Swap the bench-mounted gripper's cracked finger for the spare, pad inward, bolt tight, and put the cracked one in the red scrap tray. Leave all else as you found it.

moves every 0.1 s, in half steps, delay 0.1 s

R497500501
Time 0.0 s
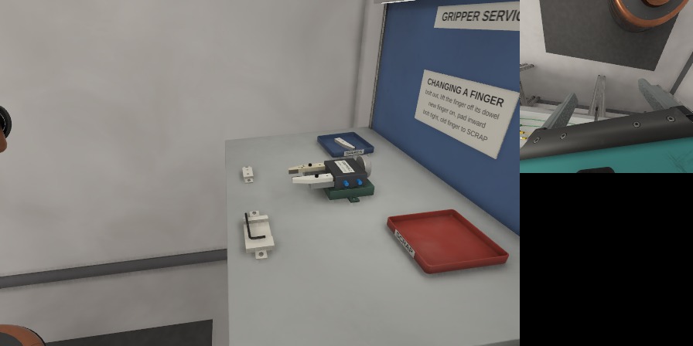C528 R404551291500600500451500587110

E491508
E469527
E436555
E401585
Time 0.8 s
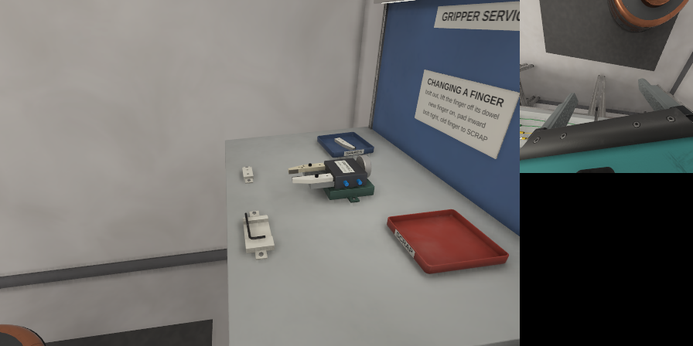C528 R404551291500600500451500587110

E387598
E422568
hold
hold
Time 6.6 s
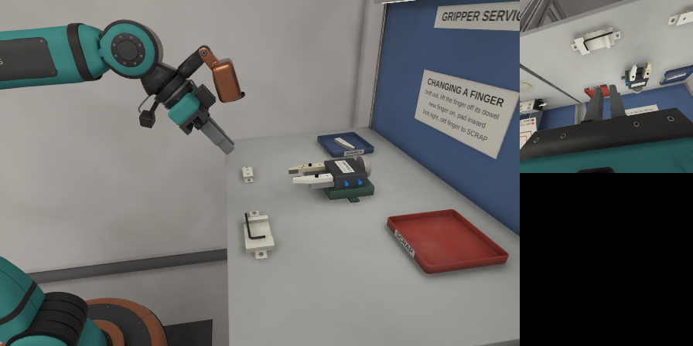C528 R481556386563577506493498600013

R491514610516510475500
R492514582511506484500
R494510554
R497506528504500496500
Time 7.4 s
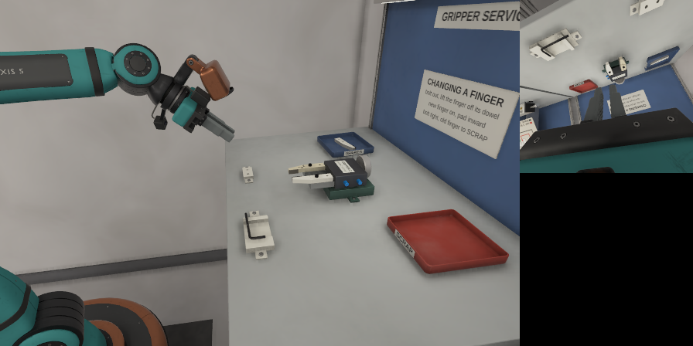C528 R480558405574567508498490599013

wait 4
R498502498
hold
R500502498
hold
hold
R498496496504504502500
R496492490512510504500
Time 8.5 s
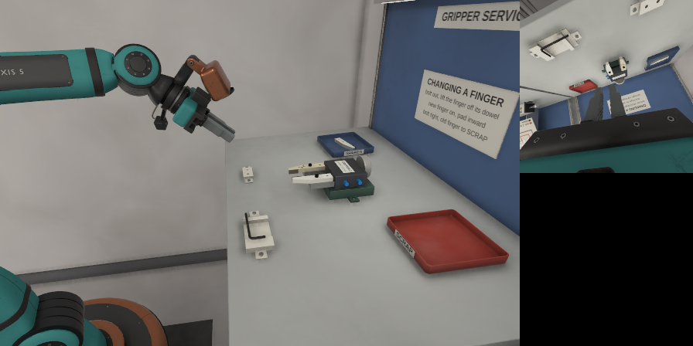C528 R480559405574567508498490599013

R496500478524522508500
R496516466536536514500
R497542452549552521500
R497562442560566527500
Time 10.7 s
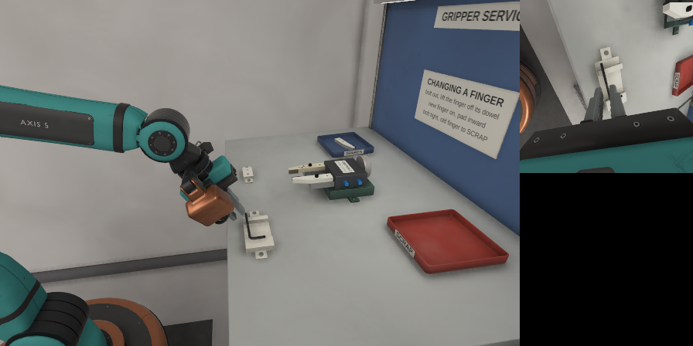C528 R483596380549587507586450512013

R520540503
R520538503
R516534502
R512524502
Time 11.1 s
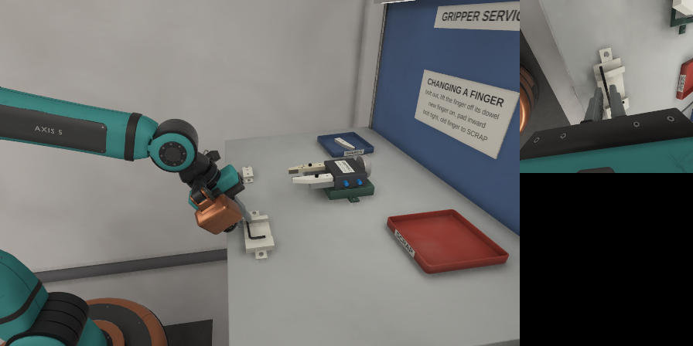C528 R486602380549587507586450512013

hold
R500504500
hold
hold
hold
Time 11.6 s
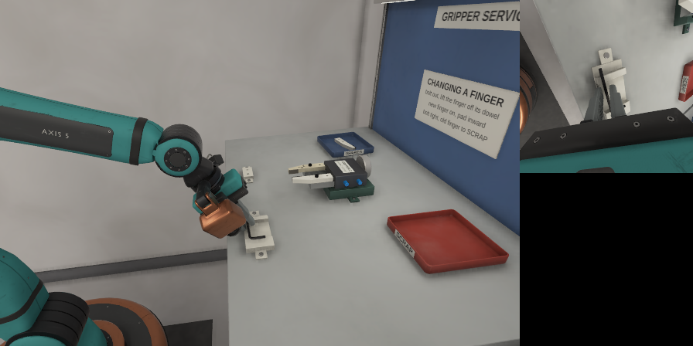C528 R487604381550587507586450512013

hold
R498502500500500500487
hold
R498502500
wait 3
R500488500498500500500
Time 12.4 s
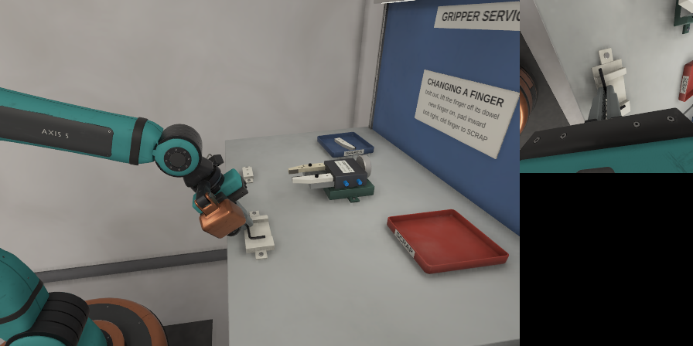C528 R487604381549587507586450512004

R502474502496496499500
R509458507486486496500
R516448515475472492500
R528444525459456489500
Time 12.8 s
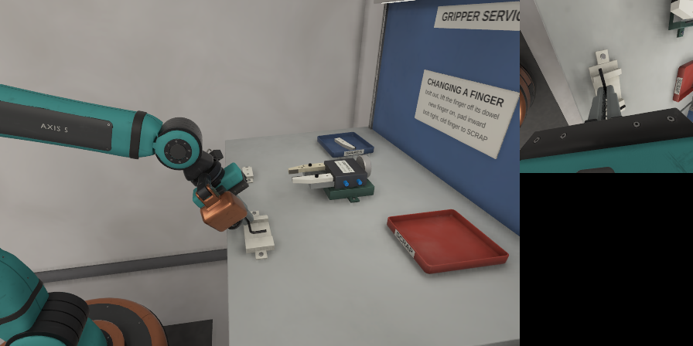C528 R488598382550586505584450520004

R537444534446442485500
R545446541435432486500
R548448546428426487500
R552452548423424488500
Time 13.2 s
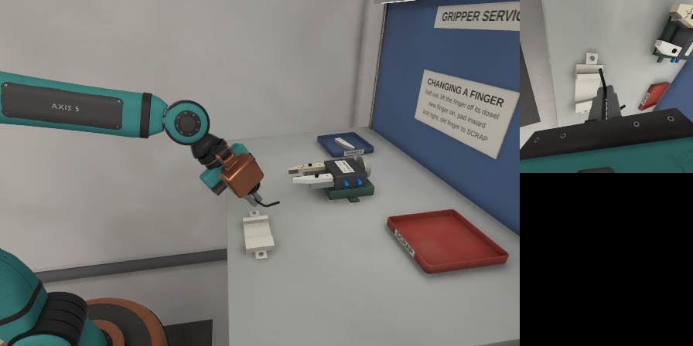C528 R495590388556583496566458562004

R551454548421424491500
R551460549418426493500
R552462548416428496500
R552466547416430498500
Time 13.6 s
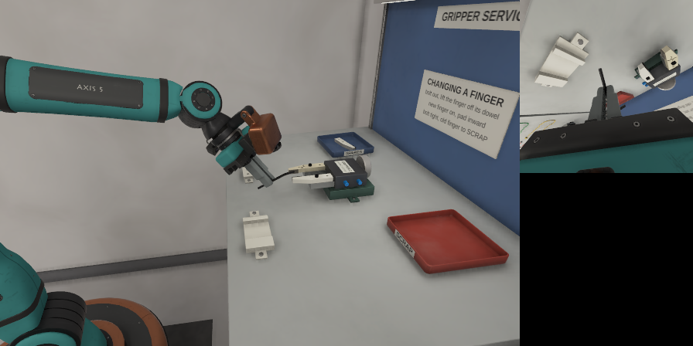C528 R503582395563576485531493595004

R552468548414432501500
R550470548413434505500
R550472548410438507500
R552476548408440509500
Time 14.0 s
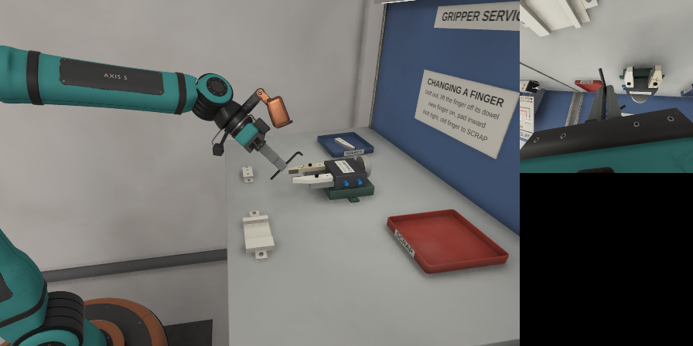C528 R512577403570567475494540591004

R551478549407442510500
R549486546409446514500
R546490544413450515500
R538502538425460514500
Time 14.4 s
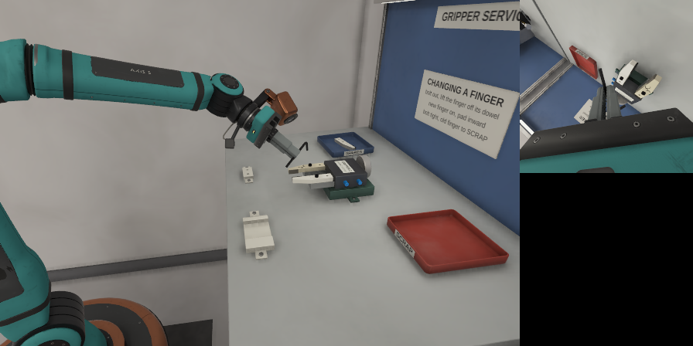C528 R520575411575557465466577554004

R530510531439468511500
R520520520458480508500
R510528512475488505500
R505530504
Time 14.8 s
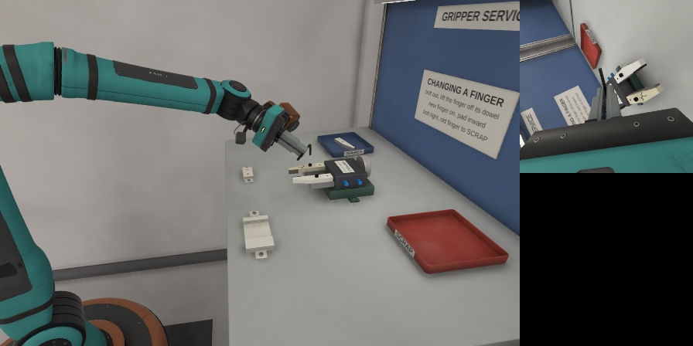C528 R524577415577551461456586525004

R501528502496498500500
R500520500
hold
hold
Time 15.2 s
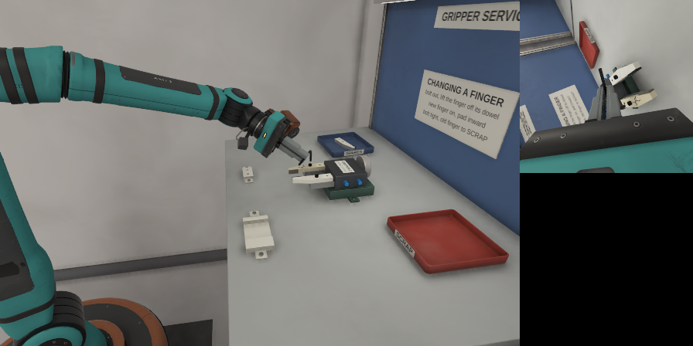C528 R524580415577550460456587523004

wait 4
R497506499501500502500
R497510499
R497516499
R499516498501498502500
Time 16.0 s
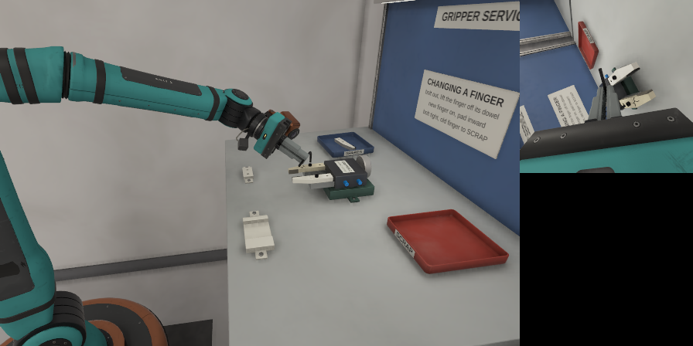C528 R524581415577551461455586523004

R501512497501494502500
R503506496500488500500
R505504497500484500500
R505502496500484500500
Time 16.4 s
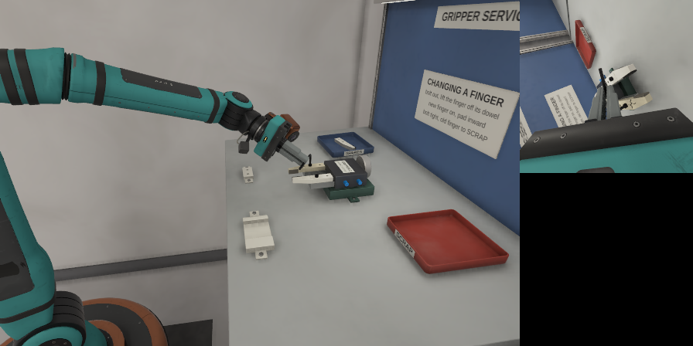C528 R525583415578551464454586521004

R503502497500488500500
hold
hold
hold
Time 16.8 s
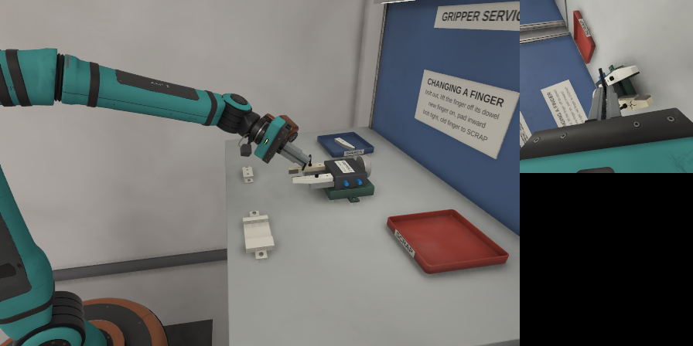C528 R526583415580551469453586518004

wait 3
R502500499498492501500
R506502498498482501500
R511502496498472501500
R513502495498464501500
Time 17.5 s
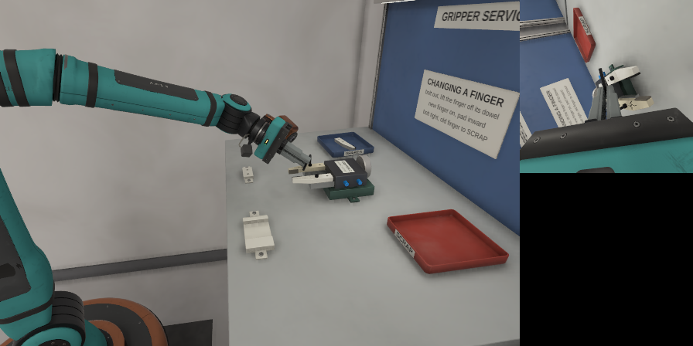C528 R526583415582551473451586516004

R516502497498462501500
R516502498498460500500
R516502497498462498500
R514502498498464498500
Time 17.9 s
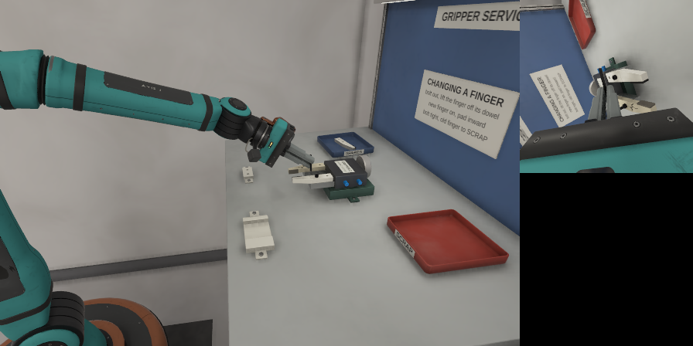C528 R529583414585551491449586505004

R512502499498470498500
R508502500498478500500
hold
R502502500498494500500
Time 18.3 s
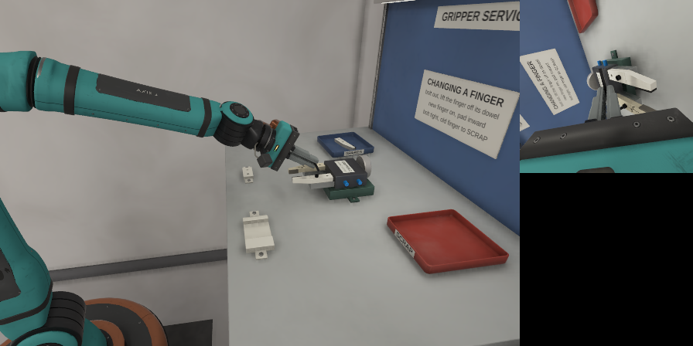C528 R531583415586551505449586497004

hold
hold
hold
hold
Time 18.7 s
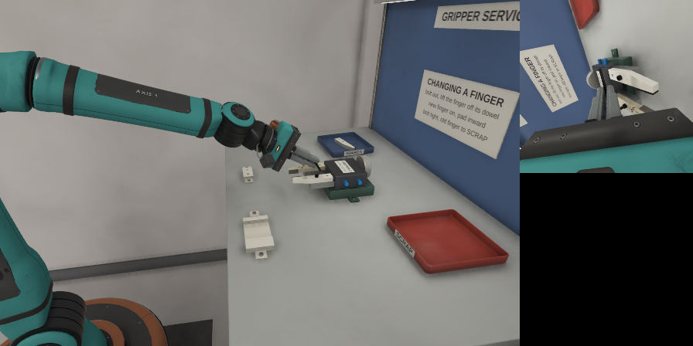C528 R531583415586551507449586495004

hold
R498496498
R498488498
R498480498500502502500
R496474496504504502500
R489474493516510506500
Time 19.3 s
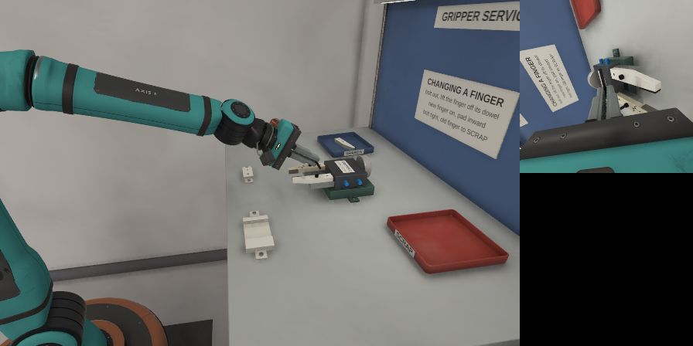C528 R531581414585552506449586496004

R481476486530518507500
R469480477548530512500
R460488470563540517500
R454498464575550520500
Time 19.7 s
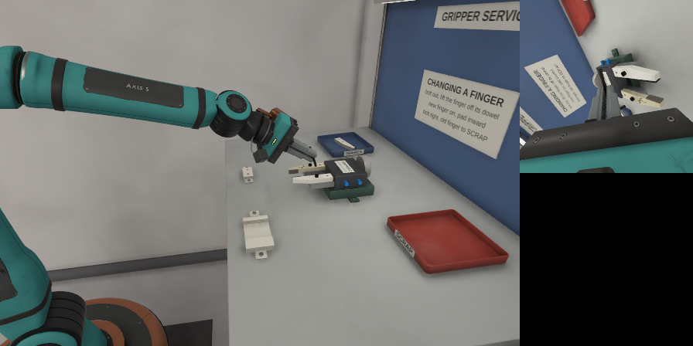C528 R528577411583555506445581521004

R448504460581556522500
R445508459583562522500
R445512457583564524500
R445516456582566525500
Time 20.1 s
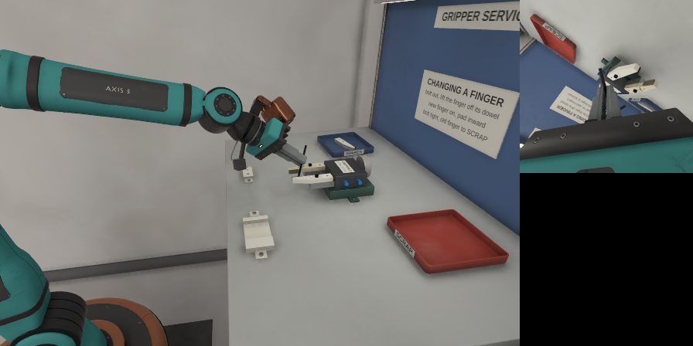C528 R519578405578562507452553570004

R445520457580568526500
R444522456580572525500
R444524457576574525500
R446526459576574525500
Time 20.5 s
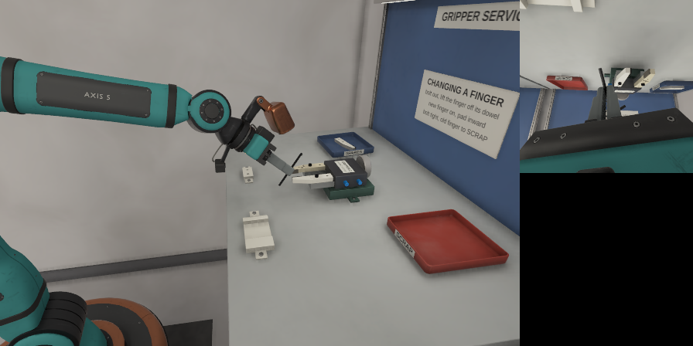C528 R511581398572569507481509598004

R445528459573576524500
R444530457572578526500
R445530457569580527500
R444532457568582527500
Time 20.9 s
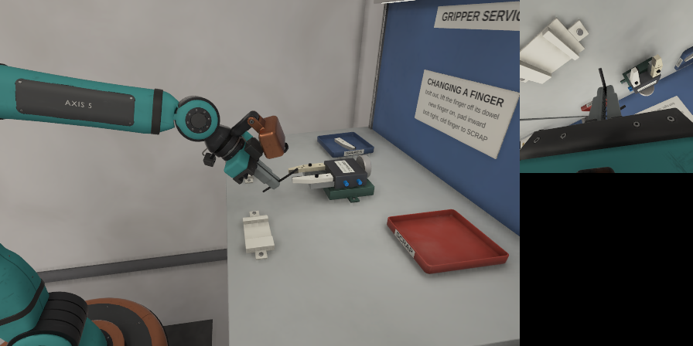C528 R502586391565576508525469592004

R445538457565582526500
R445540458563584525500
R446544458560584524500
R449546462554578523500
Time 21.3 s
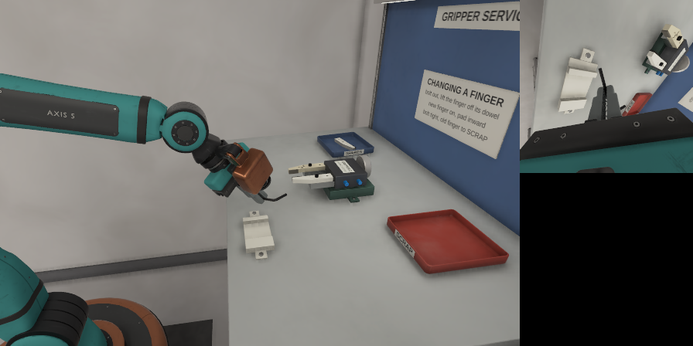C528 R494592385557582508566448555004

R456548466545568521500
R464550474534552518500
R475548481523538512500
R486542490513522506500
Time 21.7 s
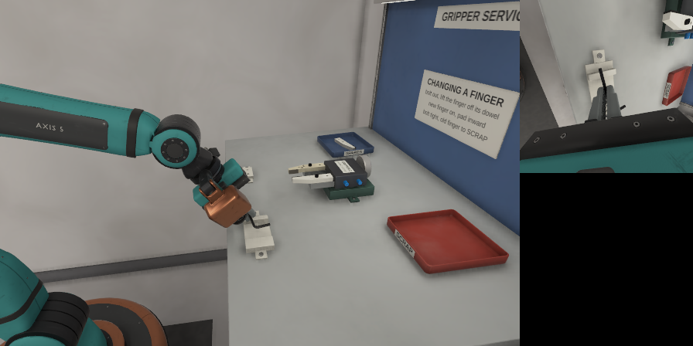C528 R488600380552585509583448518004

R493532494
hold
hold
R498504500
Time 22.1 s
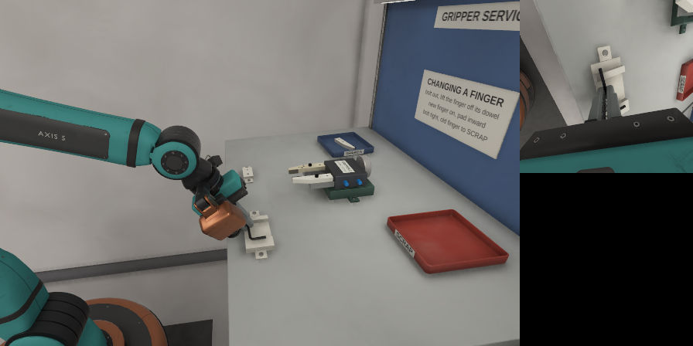C528 R487604380551586509585448513004

hold
hold
R498502500500500500510
R498502500500500500509
hold
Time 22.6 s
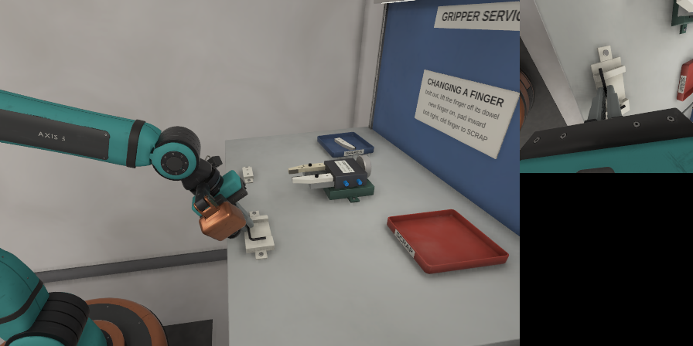C528 R487604380551586509585448513013

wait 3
R492490499
R486478498
R486464502502504502500
R490456511505508507500
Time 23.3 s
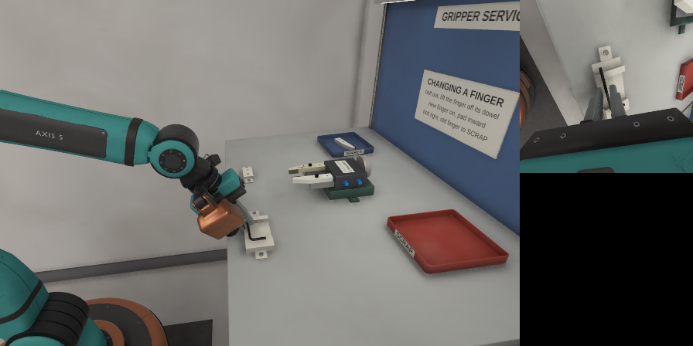C528 R486601380551586509585448512013

R512450532508518513500
R534448553511528522500
R561448576515538530500
R580450592516548535500
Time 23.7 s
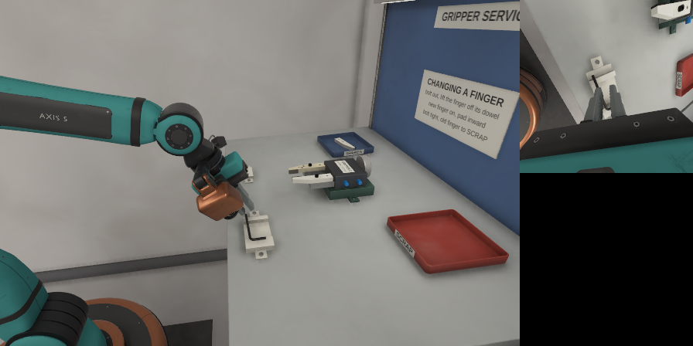C528 R489593386543590507590457498013

R594454602517554536500
R601460607514556537500
R603468609513558536500
R606474610510558537500
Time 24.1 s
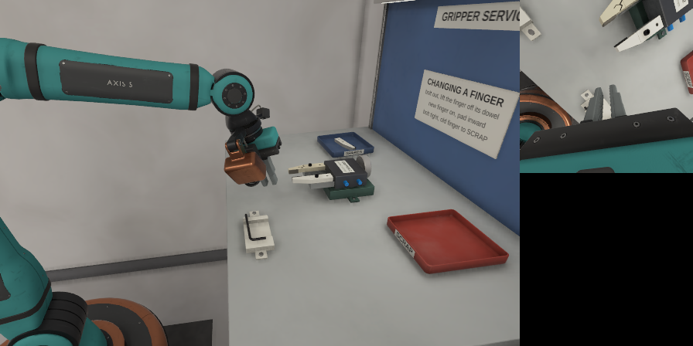C528 R505585403526596504592476467013

R607484609506560536500
R602492605505558535500
R592506593501552531500
R576516579500542526500
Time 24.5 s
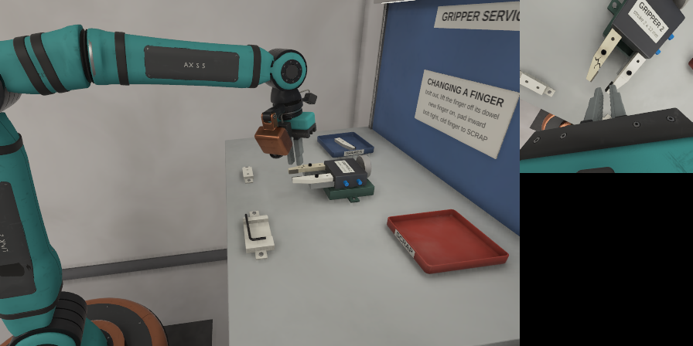C528 R522583420508600501579494439013

R553524555501530517500
R532528533501518510500
hold
R503512506
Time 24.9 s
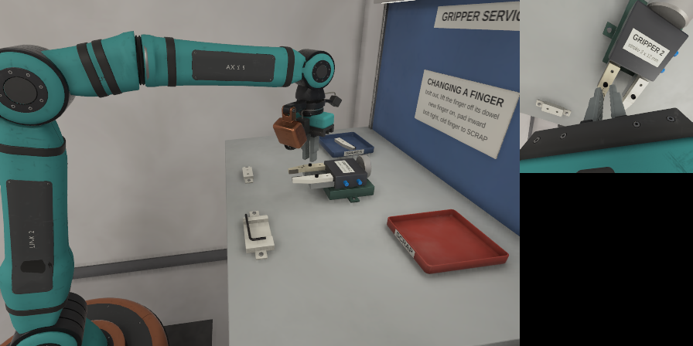C528 R529587427500600500570500429013

hold
R499502501500500500500
hold
hold
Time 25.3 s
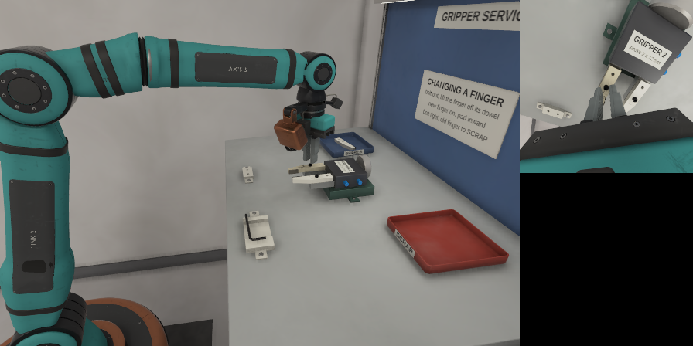C528 R529588427500600500570500429013

hold
hold
R499508499500500500503
R497514500
R497520500
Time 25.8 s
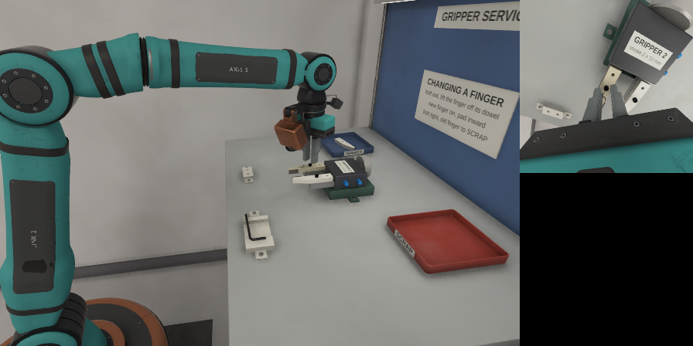C528 R529588427500600500570500429016

R497520500
hold
R499508499
hold
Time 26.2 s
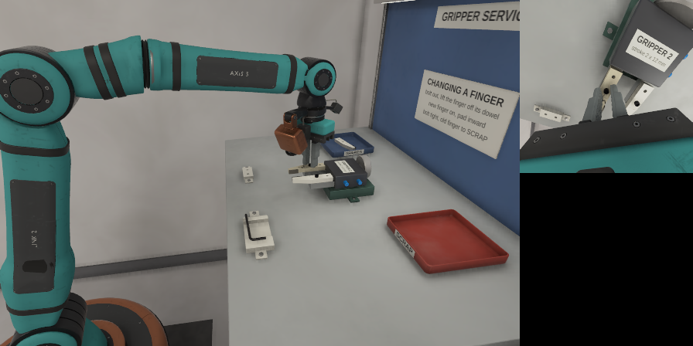C528 R529591427499600500570500429016

hold
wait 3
R497500500500500500484
hold
hold
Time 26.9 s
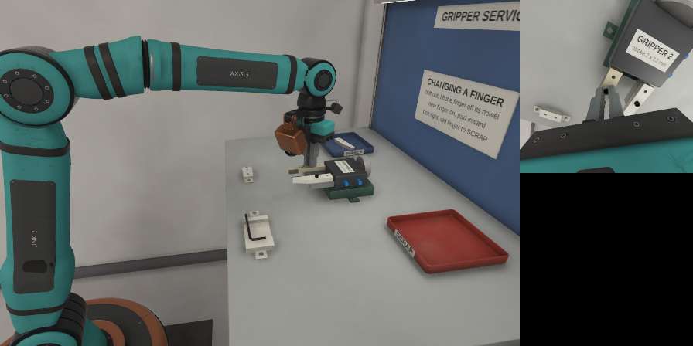C528 R529591427499600500570500429009

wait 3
R497502500500484500500
R497502500501464499500
R497500500501426499500
R497500500501390499500
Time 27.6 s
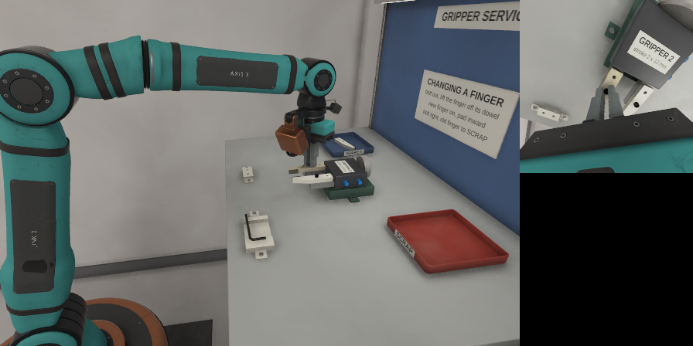C528 R529591427500600500577501436009

R497500500499366498500
R497500499499354498500
R498500499499352498500
R498500500500350498500
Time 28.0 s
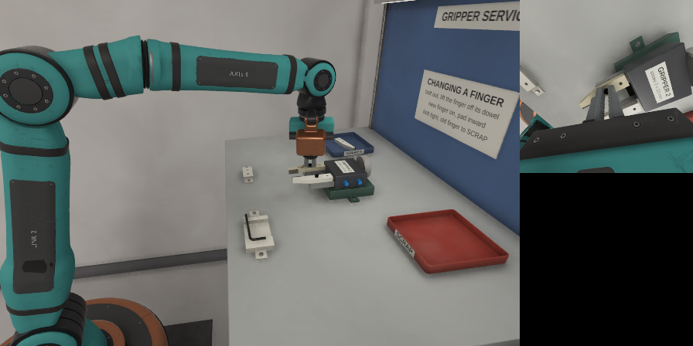C528 R529591427500600500600500503009

R498500500500350498500
R498500499501350498500
R498500499500350500500
R497500500500350500500
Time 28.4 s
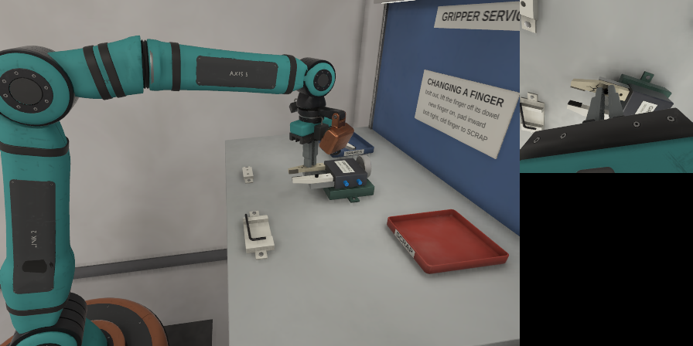C528 R529591427500600500565500576009

R497500499500350500500
R497500499502350499500
R498500500502348500500
R498500500502348500500
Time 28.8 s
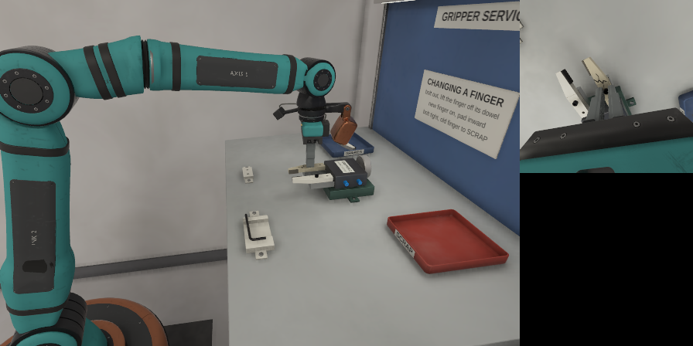C528 R529591427500600500487500599009

R498500500500350500500
R498500499500350500500
R497500500500350500500
R497500500500350500500
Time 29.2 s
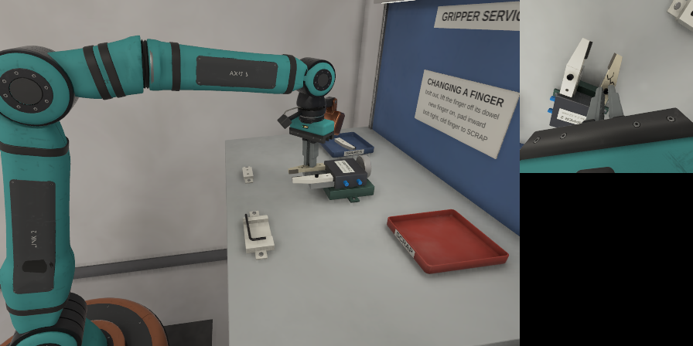C528 R529591427500600500418500557009

R497500499500350500500
R498500501500350500500
R498500500500350500500
R498500500500350500500
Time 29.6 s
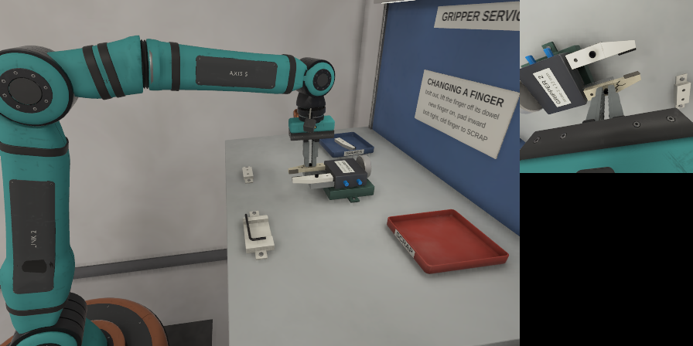C528 R529591427500600500403500477009

R498500499500350500500
R497500501500350500500
R497500500500350500500
R497500500500356500500
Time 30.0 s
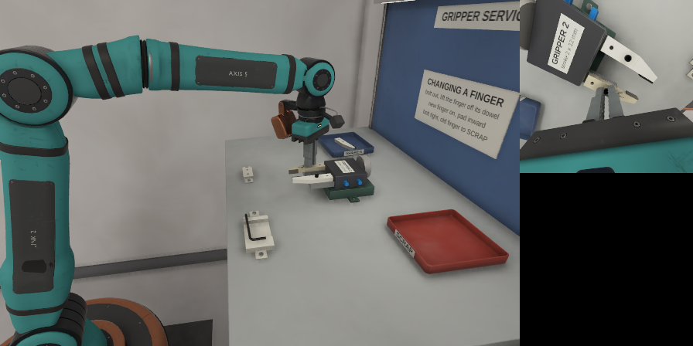C528 R529591427500600500451500413009

R497500499500396500500
R498500500498440500500
hold
hold
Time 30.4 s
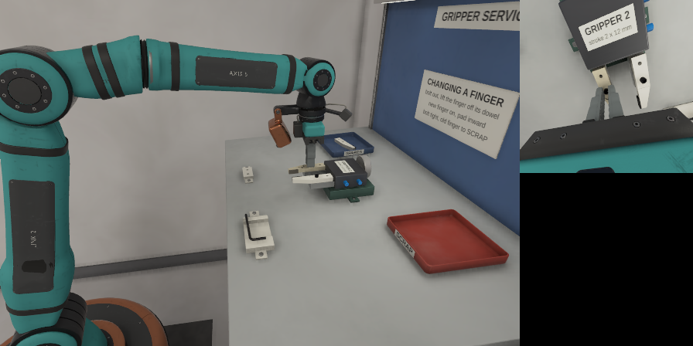C528 R529591427500600500505500400009

hold
hold
R498500500500516500510
R498500500502536500506
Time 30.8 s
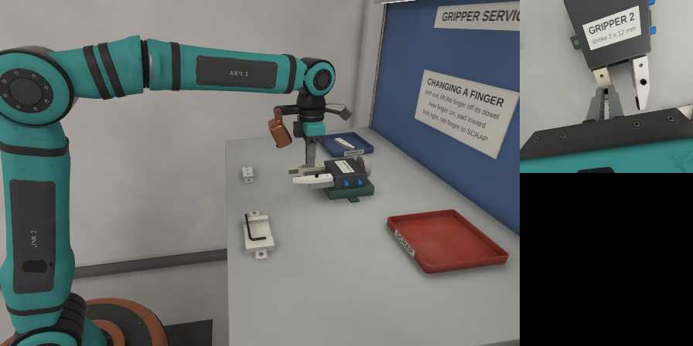C528 R529591427500600500505500400014

R498500500500576500500
R498500500500610500500
R498502500500636500500
R498502499500646500500
